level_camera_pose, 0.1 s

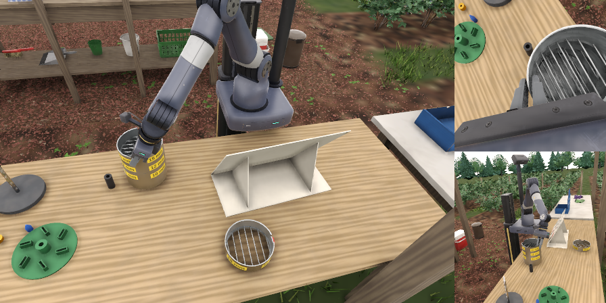R -263 679 606, -50 87 1, 2 0 100, 11. Base. Camera 835, 4 72 70, 100 -5 0
R434670401450587501502500600011 B500500500

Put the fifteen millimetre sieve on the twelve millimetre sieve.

R434670401450587501502499600020
